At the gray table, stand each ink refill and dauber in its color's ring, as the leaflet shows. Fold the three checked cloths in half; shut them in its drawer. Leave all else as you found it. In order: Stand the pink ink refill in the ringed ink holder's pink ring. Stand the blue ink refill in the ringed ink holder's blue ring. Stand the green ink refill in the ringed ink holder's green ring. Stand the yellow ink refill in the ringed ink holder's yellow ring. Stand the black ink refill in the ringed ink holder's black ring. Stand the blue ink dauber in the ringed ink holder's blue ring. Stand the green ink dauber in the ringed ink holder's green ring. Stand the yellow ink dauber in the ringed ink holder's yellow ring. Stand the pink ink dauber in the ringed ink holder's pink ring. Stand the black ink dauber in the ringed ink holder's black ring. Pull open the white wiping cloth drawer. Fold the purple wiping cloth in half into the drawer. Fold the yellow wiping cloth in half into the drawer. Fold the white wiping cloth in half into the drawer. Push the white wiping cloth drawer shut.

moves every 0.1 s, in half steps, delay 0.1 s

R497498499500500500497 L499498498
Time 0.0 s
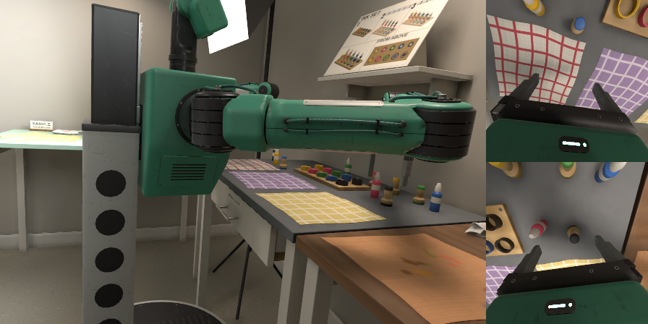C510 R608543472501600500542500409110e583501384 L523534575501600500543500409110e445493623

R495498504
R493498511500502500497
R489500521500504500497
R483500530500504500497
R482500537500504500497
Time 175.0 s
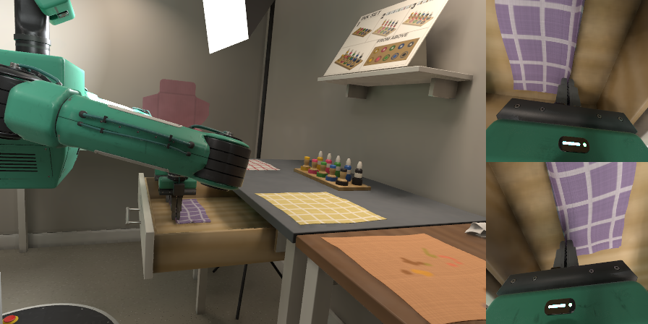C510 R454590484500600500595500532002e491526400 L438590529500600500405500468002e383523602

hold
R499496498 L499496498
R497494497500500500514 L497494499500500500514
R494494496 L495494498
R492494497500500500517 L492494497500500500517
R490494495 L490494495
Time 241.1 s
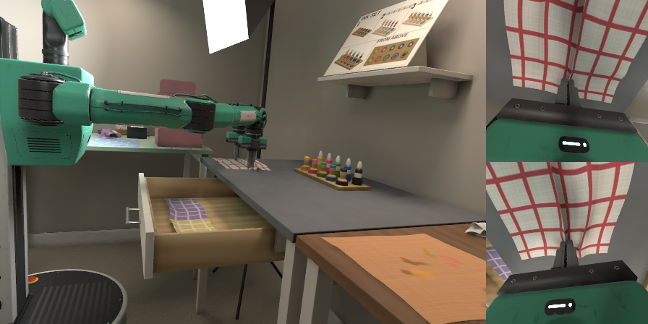C510 R512559567500600500594500534002e465507487 L497559614501600501406501467002e406509632

R499498498503500497500
R497498497504500494510
R493498494
R489498493500502500515
R487498494
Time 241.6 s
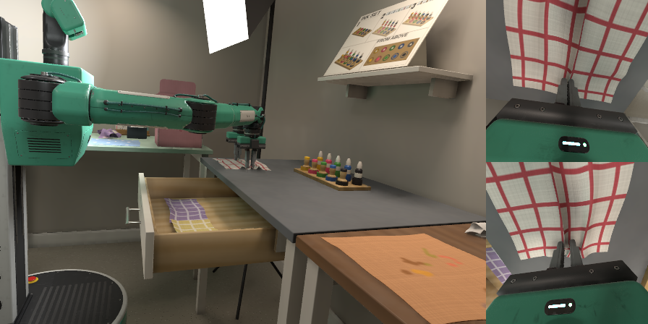C510 R512559567503600501594497534021e466507484 L497559614500600501406501467002e406509632

R488500496500500500500
R492500497
hold
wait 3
R499500496
hold
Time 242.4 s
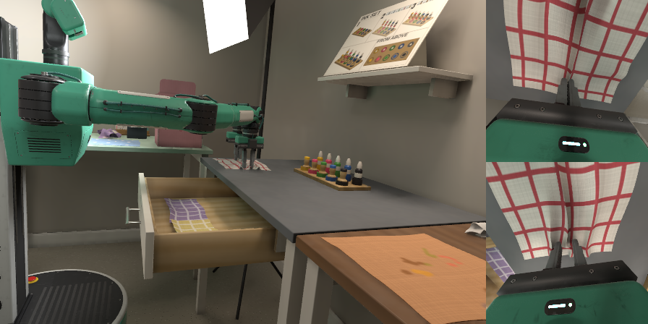C510 R510559566503600501594497534022e467507483 L497559614500600501406501467002e406509632

hold
hold
R499502498
R499504498
hold
hold
R499506498
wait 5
R499504498501500497500
R499504498503500492500
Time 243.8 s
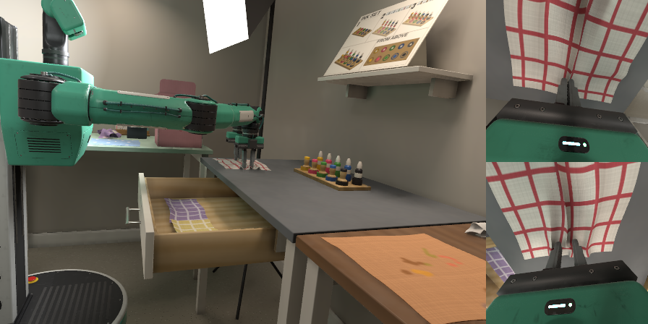C510 R510559566503600501594497534022e467507483 L497559614501600501406501467002e406509632

R499504498503500492494
R502504499
R504504500499500498495
R507504502
R507504502
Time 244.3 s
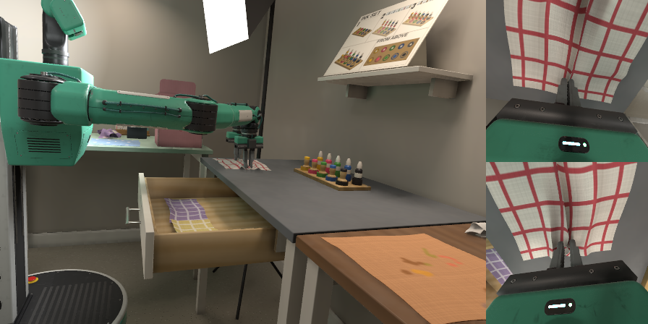C510 R510559566506600502594494533012e467507481 L497559614501600501406501467002e406509632

R510504503
R511504502
R511502502
R510502503
hold
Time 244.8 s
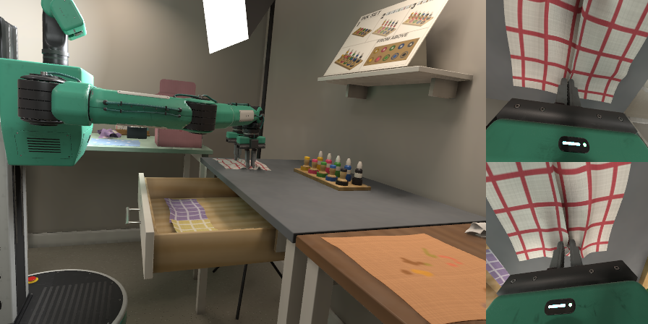C510 R513559567506600502594494533011e466507483 L497559614501600501406501467002e406509632

R502502499
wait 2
R499492498
R502486499
R500480500
R497478499502500499513
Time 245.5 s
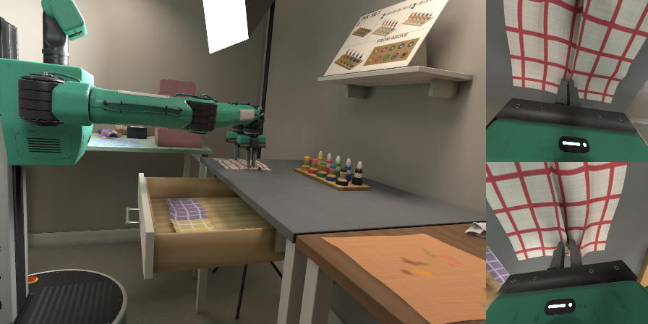C510 R513558567506600502594493533011e466506484 L497559614500600501406501467002e406509632

R492484497
R487494494
R485498493
R485498493
R490498495
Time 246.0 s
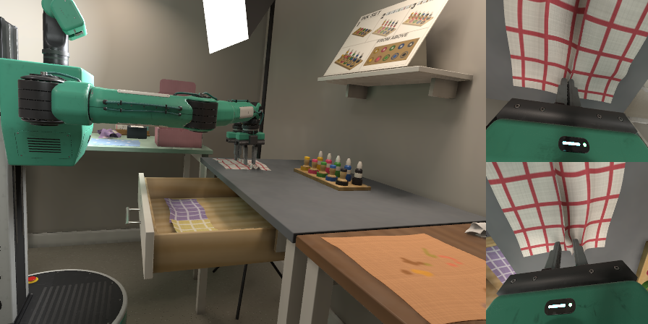C510 R511555566507600503594493533024e467505481 L497559614500600501406501467002e406509632

R495500498
hold
hold
hold
R502500499500500500505
R506502500
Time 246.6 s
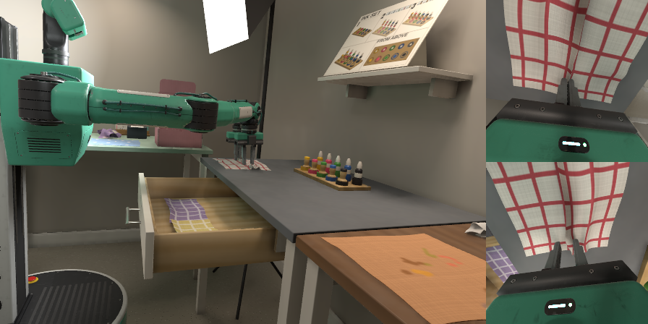C510 R510555566507600503594493533024e467505480 L497559614500600501406501467002e406509632

R504508500
R500512500
R498512501
R499510498
hold
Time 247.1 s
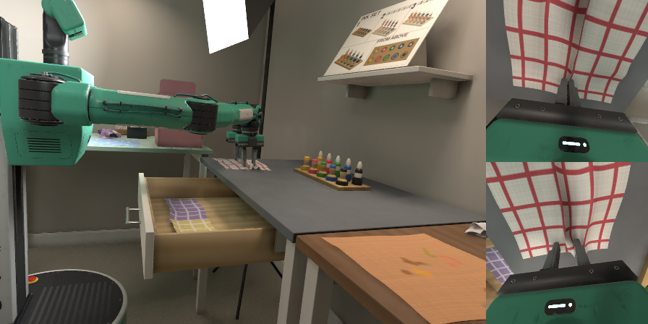C510 R511558566507600503594493533029e467507481 L497559614500600501406501467002e406509632

hold
hold
R497500499
R497502499
R500506500
R500506500
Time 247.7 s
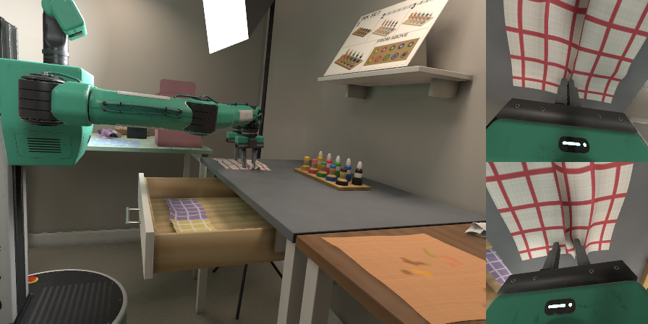C510 R511559566507600503594493533029e467507481 L497559614500600501406501467002e406509632

R499508498
hold
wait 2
R500506500500500500493
R503506501
R507504502501500497494
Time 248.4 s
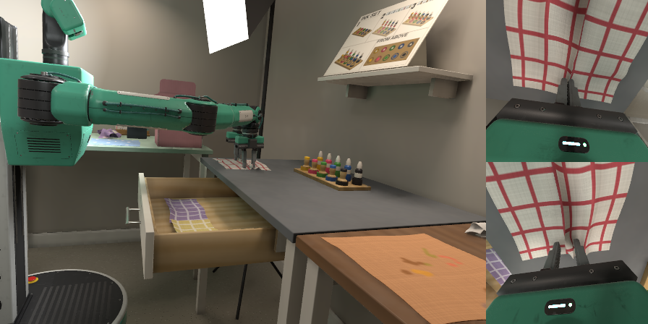C510 R511559566506600502594494534023e467508482 L497559614501600501406501467002e406509632

R509504501
R509504501501500497495
R509504501502500499496
R509504501
R506506500
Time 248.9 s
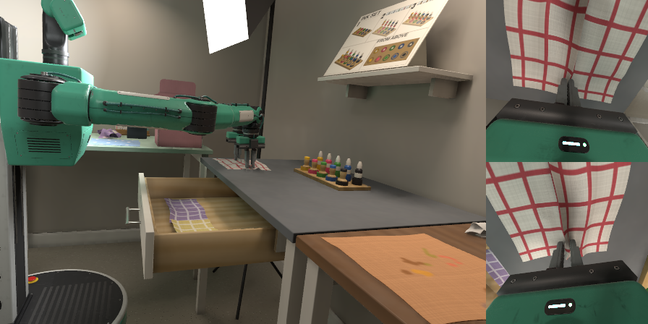C510 R512559567506600503594493534013e466508483 L497559614501600501406501467002e406509632

R506506500499500498493
R507504502499500498493
R507504502501500497494
R504506499
hold
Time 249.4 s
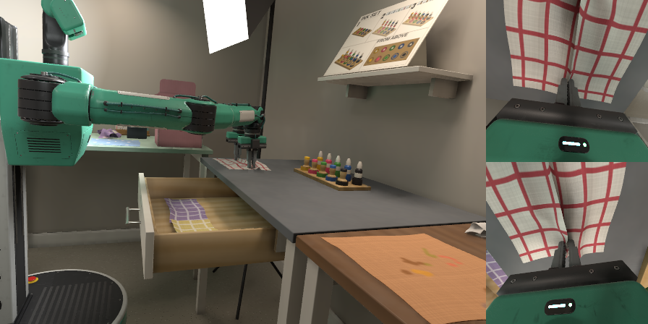C510 R514559568507600502594493534007e466507485 L497559614501600501406501467002e406509632

hold
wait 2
R501494497
R500488496500500500519
R500486496
R499484498
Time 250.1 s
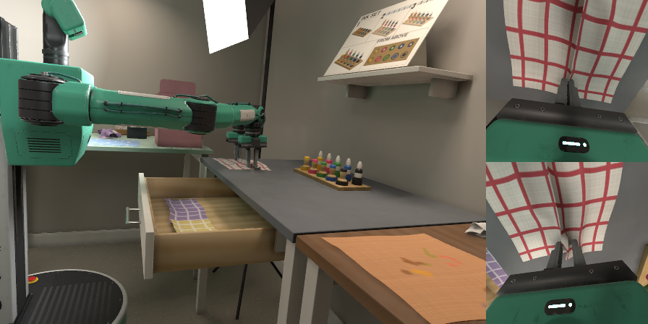C510 R514558568507600503594493534026e466507484 L497559614500600501406500467002e406509632

R497478499
R497474499
R502476499
R505482502499500503497
R513488506497502503500
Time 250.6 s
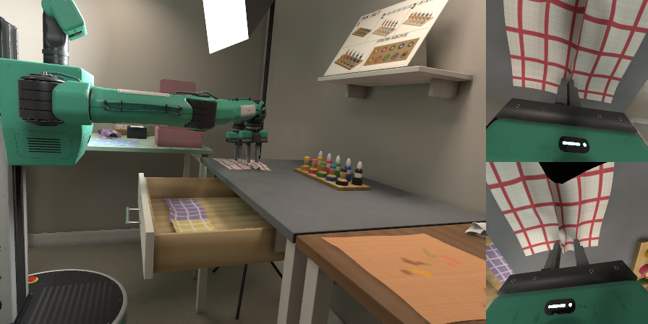C510 R515553568507600503594493534026e466505485 L497559614500600501406501467002e406509632

R523492510497502503495
R528498513500500504500
R531500514500500504496
R528502513499500503500
R513500506498500501500
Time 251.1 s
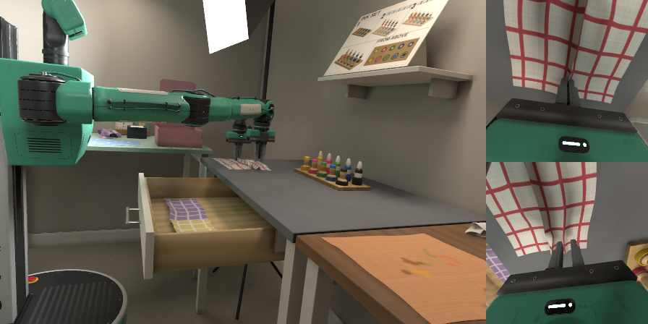C510 R522552571502600501594498533016e459502499 L497559614500600501406501467002e406509632

R501500497
hold
hold
hold
hold
R493498494500500500497
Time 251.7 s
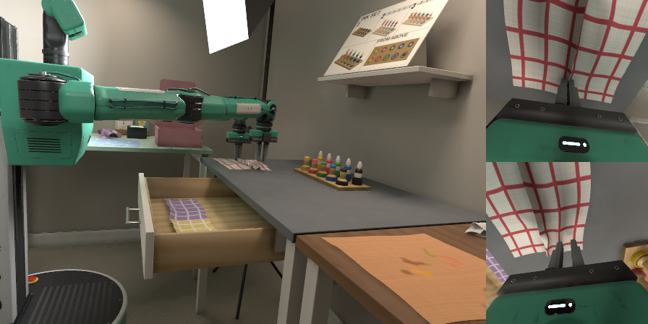C510 R524552572502600500594498533016e452501510 L497559614500600501406501467002e406509632

R486498492
R477498490
R466500483
R455498483501500502500
R449496483e529506442 Le504506494
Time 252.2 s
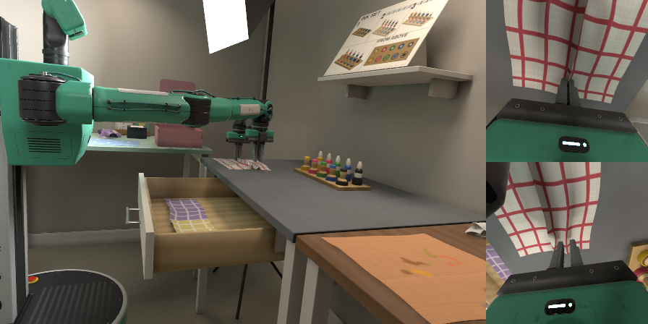C510 R518552570502600500594498533013e460503498 L497559614500600501406501467002e406509632

R447498484
R447498484
R449498483499500503500
R449502485
R454508485500500504500
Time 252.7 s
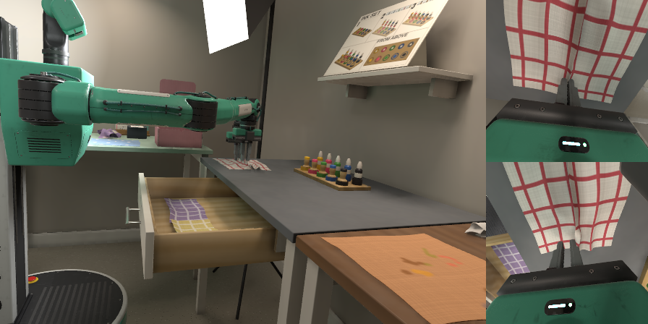C510 R505552566502600500594499533013e467505483 L497559614500600501406501467002e406509632

R469520491
R485528495
R493526498
R497518499
hold
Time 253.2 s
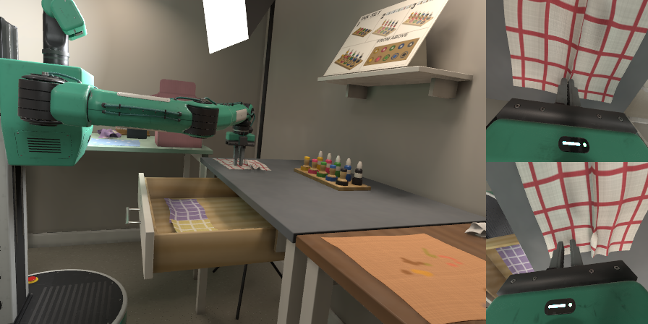C510 R500558565500600500594500533013e468509478 L497559614500600501406501467002e406509632

hold
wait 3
R499502498
R499504498
R499506498
R497504499
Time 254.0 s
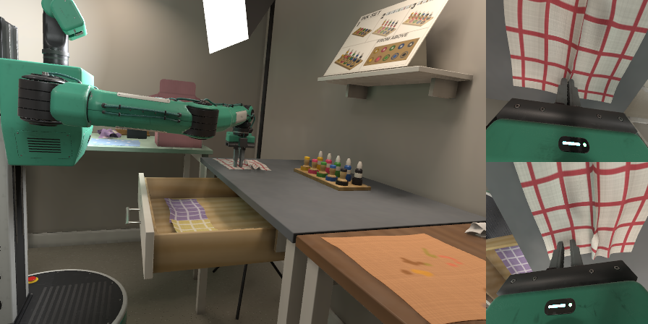C510 R500559565500600500594500533013e468510478 L497559614500600501406501467002e406509632

R497504499
R497506499
R492506497
R487504494
R482504492
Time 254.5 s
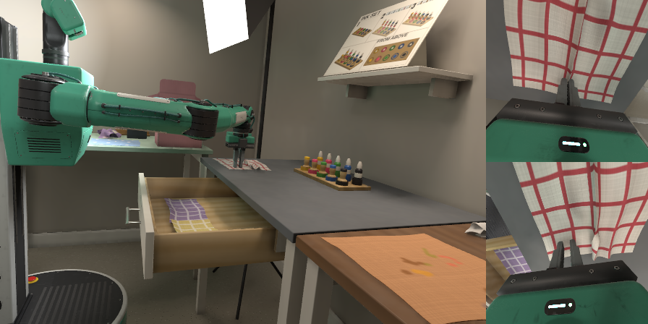C510 R499559565500600500594500533013e468510478 L497559614500600501406501467002e406509632

R482506492
R482506492
R482504492
R482504492
R482504492
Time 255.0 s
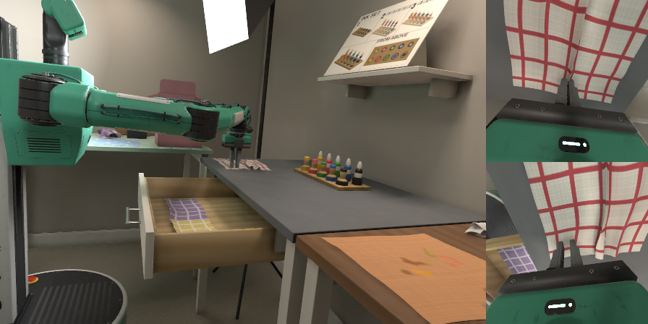C510 R496559564501600500594499533012e469511475 L497559614500600501406501467002e406509632

R480504493
R482504492
R482504492
R482504492
R482504492
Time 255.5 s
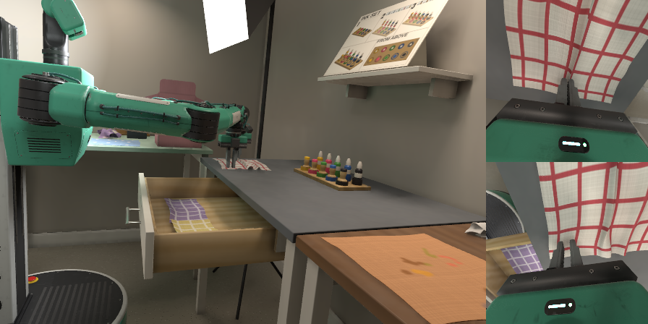C510 R492559562501600500594499533012e469512472 L497559614500600501406501467002e406509632

R482504492
R482504492
R483504494
R487504494
hold
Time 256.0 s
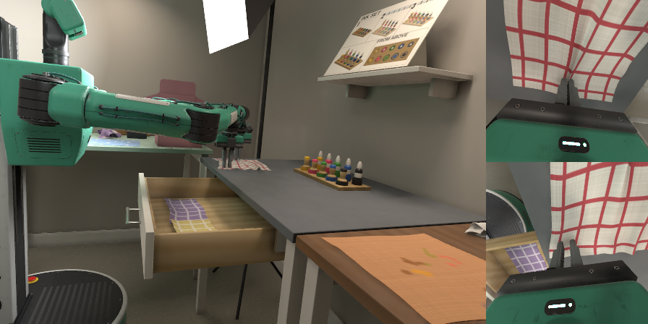C510 R488559561501600500594499533012e470512470 L497559614500600501406501467002e406509632

hold
hold
R499494498
R497490497500502500500
R499480498
R502474499500504500504
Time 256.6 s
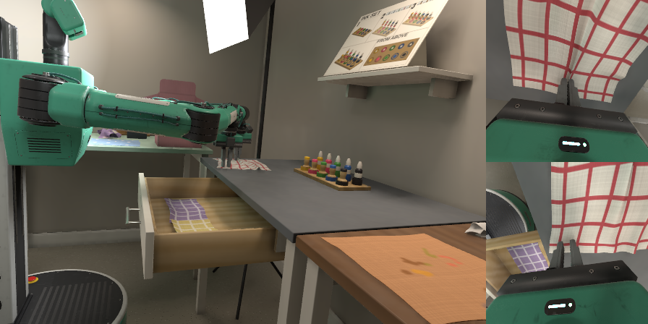C510 R487559561500600500594500533013e470512470 L497559614500600501406501467002e406509632

R511474502
R521482505500504500505
R528490506500506500500
R529496508500504500504
R529498508500504500500
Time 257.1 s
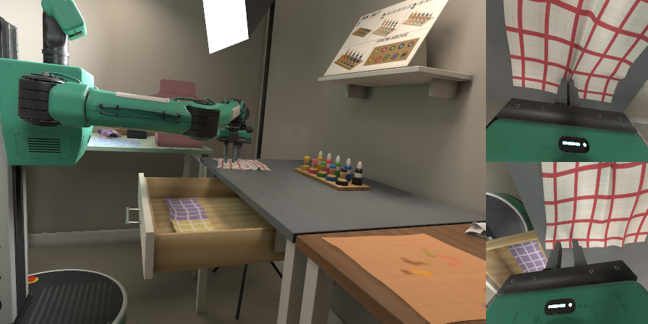C510 R491554562500600500596500529022e469509472 L497559614500600501406501467002e406509632

R531500508500504500505
R533500507500504500500
R531498508500504500504
R531498508
R531500508499504498503
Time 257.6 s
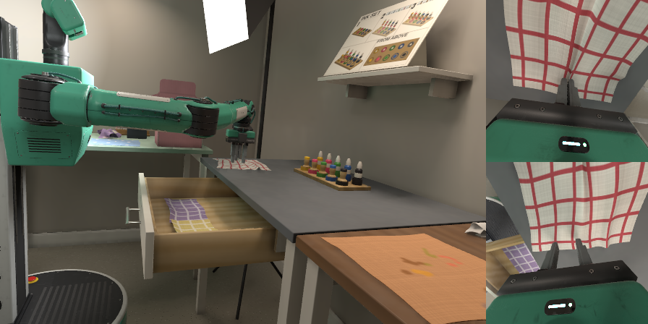C510 R500554564499600500597501526035e468509478 L497559614500600501406501467002e406509632

R526502507
R521506505
R511508502502502499500
R502508499
R499504498
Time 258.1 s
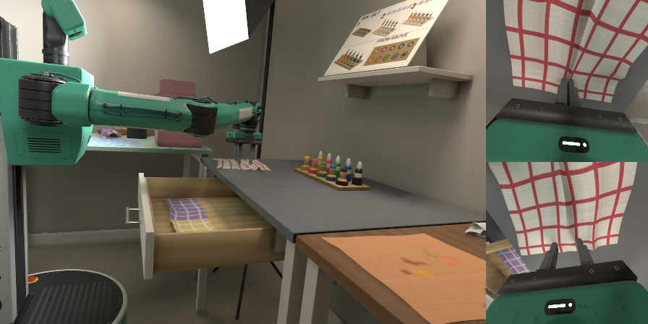C510 R506555566500600499597501524038e467509483 L497559614500600501406501467002e406509632

hold
hold
hold
R499502498
R500504500
R500506500
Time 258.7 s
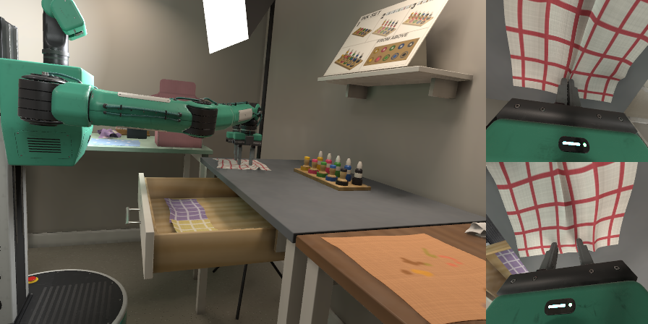C510 R507556566500600500597500523038e467509482 L497559614500600501406501467002e406509632

R500506500
R500508500
R500508500
hold
R499502498
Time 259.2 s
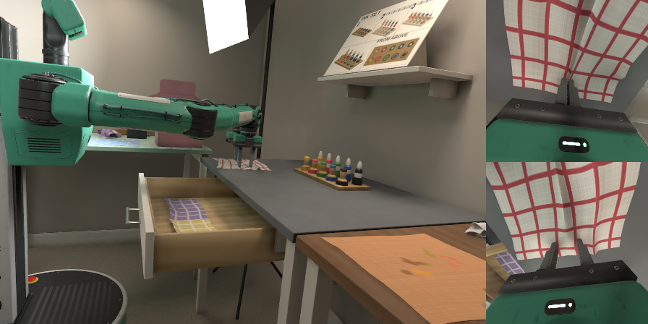C510 R507558566500600500597500523038e466510483 L497559614500600501406501467002e406509632

hold
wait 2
R497500499
R497504499
R499506498
R499506498
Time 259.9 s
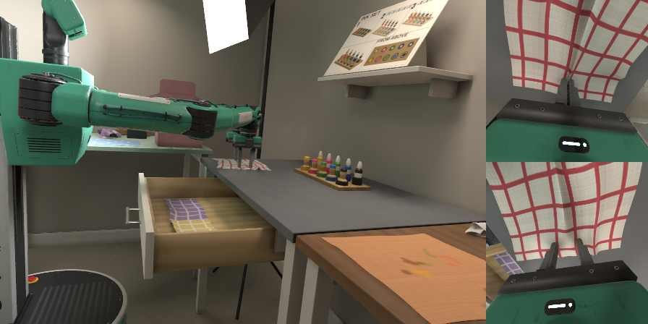C510 R507559566500600500597500523038e466511483 L497559614500600501406501467002e406509632

R499506498
hold
hold
R499506498500500500500
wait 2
R499506498500500500492
hold
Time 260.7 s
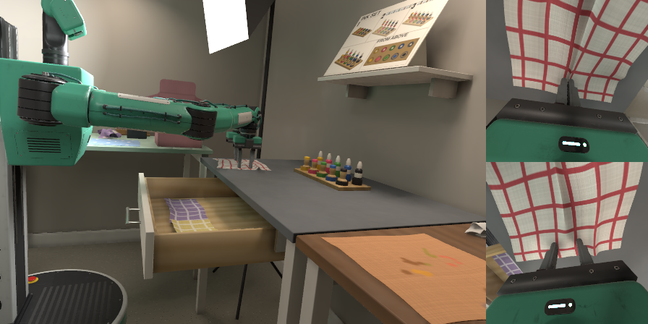C510 R507559566500600500597500523038e466511483 L497559614501600501406501467002e406509632

hold
R499504498
R499504498500500500494
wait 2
R499506498
R499506498501500502494
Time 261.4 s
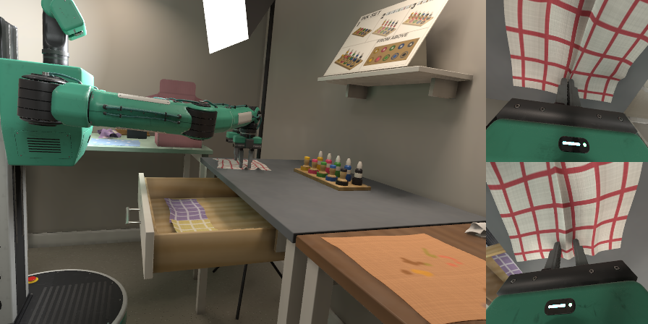C510 R507559566501600500597499523025e466511483 L497559614501600501406501467002e406509632

hold
hold
hold
R497504499500500500493
hold
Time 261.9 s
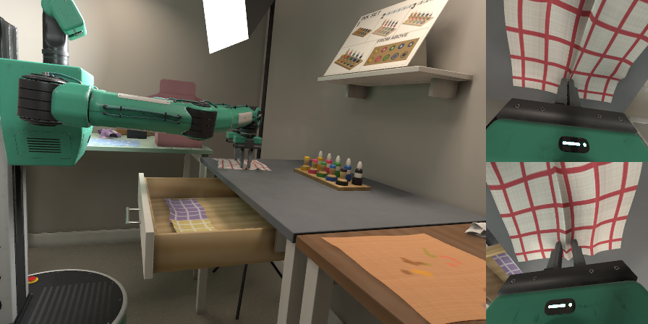C510 R507559566500600500597500523013e466511483 L497559614501600501406501467002e406509632

R497506499
hold
R497504499500500500494
R497504499500500500494
R499506498500500500495
hold
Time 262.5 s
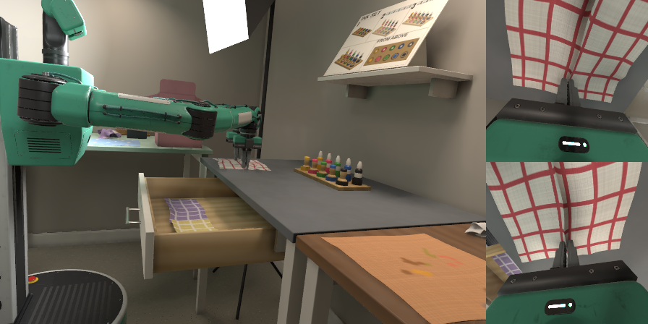C510 R507559566501600500597499523002e466511483 L497559614501600501406501467002e406509632

hold
R499504498
hold
R499506498
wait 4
R499498498 L497500499
R500488500500498500500 L497490497
R500474500 L497476497
R498462501500496500500 L494464496
R500458500 L494458496
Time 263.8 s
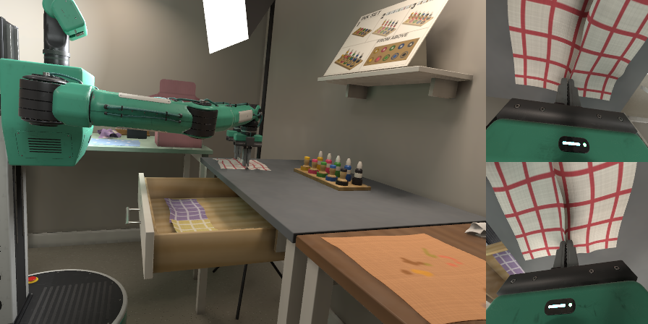C510 R507557567501600500597500524002e466510483 L497557614500600501406500467002e406508632

R502458499500498500500 L495458498
R502458499500496500500 L495458498
R502460499 L495456498
R499458498500496500500 L494456496
R499456496 L492458497
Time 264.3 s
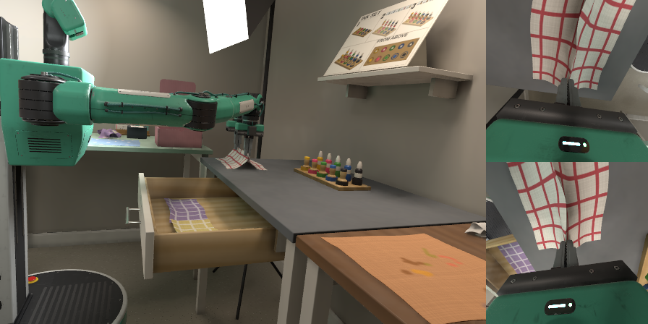C510 R508545567500600500596500528002e466504485 L495545613500600500406500467002e405503633

R497458497500496500500 L490460495
R494460496500496500500 L487458494e496476501
R492460495500496500500 L483460494
R489462493502496499500 L480460493
R487466494500496500500 L481466490
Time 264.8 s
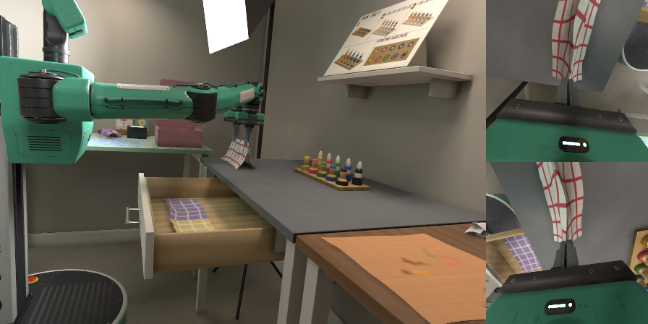C510 R507535567500600500595500531002e465498485 L492535612500600501406500467002e404497634

R490470495500496500500 L484470491
R492478497 L487478494
R494486496500498500500 L490484497
R496492495
L497496497
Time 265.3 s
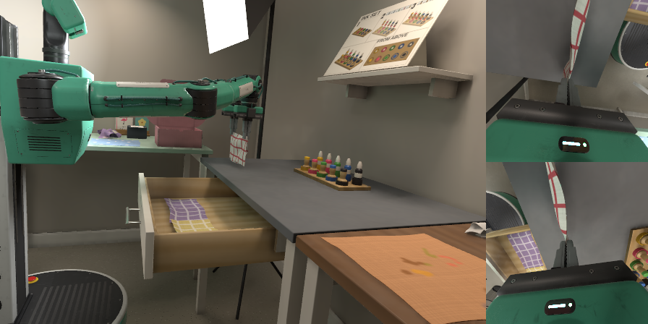C510 R505529566501600500594500534002e466495484 L489529611500600500406500467002e402495636

hold
hold
hold
hold
hold
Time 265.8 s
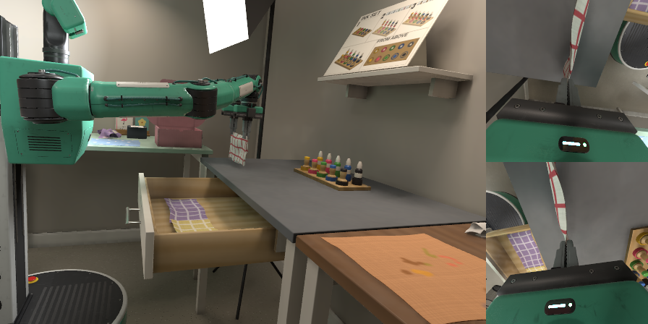C510 R505529566501600500594500534002e466495484 L489529611500600500406500467002e402495636

hold
R495498487 L495498487
R492498473 L492498473
R490498457 L488498457
R488496447 L486498447
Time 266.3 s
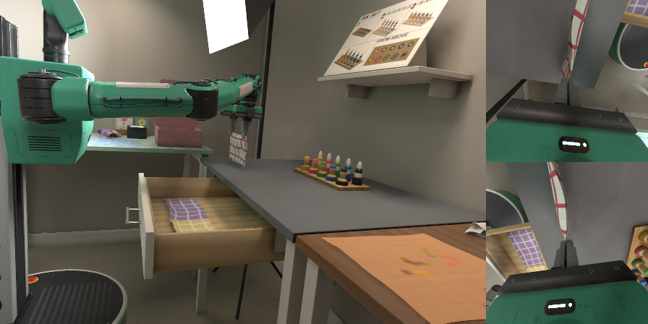C510 R504529562501600500594499534002e467496481 L488529608500600501406500467002e402495636

R486496441e514504441 L486498441
R484498440e511494434 L484496440
R485498437e511498438 L483496438
R485494437e508488437 L483494438
R485498437e506484436 L483500438e508482486
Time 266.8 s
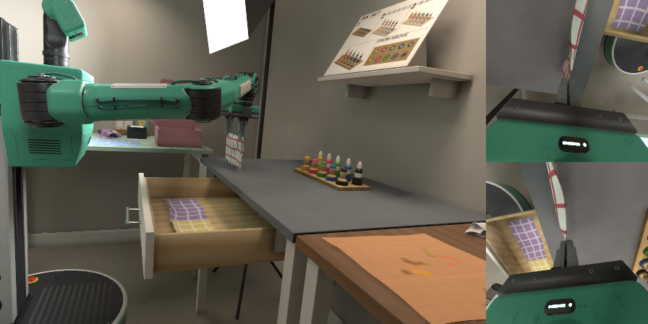C510 R501529547501600500594499534002e471496464 L484528592500600501406501467002e404497633

R483496438e502490437 L484498440e510474486
R483498438e501502442 L484496440e513486482
R486498439 L483498438e517498478
R486498439 L483500438e516498479
R484496440 L484498440e519500476
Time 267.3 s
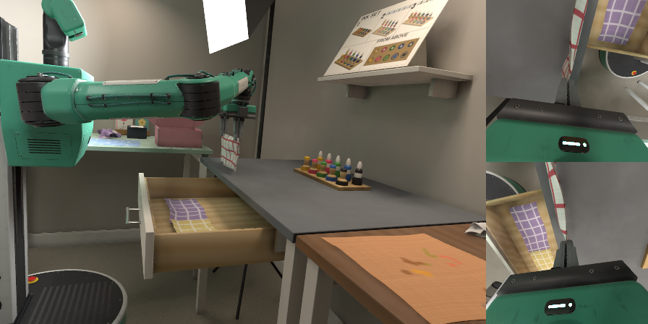C510 R497529532501600500594499534002e471495446 L481528577500600501406501467002e407493629

R484496440 L484498440
R486498439e490492440 L484498440
R486498439e486478441 L484498440
R484496440e486490439 L482498441
R482498441e486500447 L482498441
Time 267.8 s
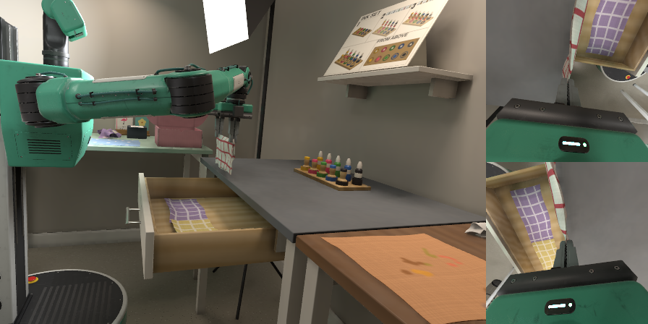C510 R493528514501600500594499534002e469493429 L477528559500600501406501467002e411492623

R484498440 L484498440
R484502440 L482502441
R485508444 L484508446
R489526459 L487528460
R493544475 L491546476
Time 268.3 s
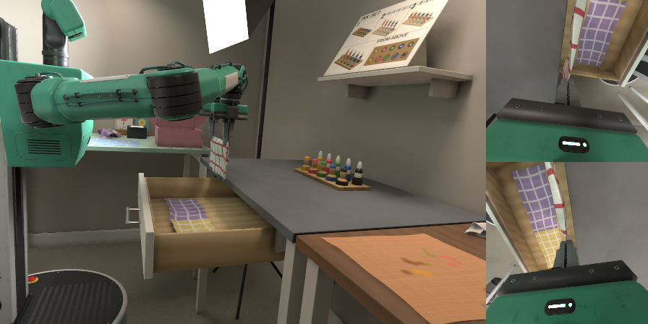C510 R489529500501600500594499534002e464494413 L473529545500600501406501467002e416493615

R496558489 L494558489e503528501
R497560497 L497560497
R497560497 L497558499
R495560498 L497560497
R497560497 L497560497
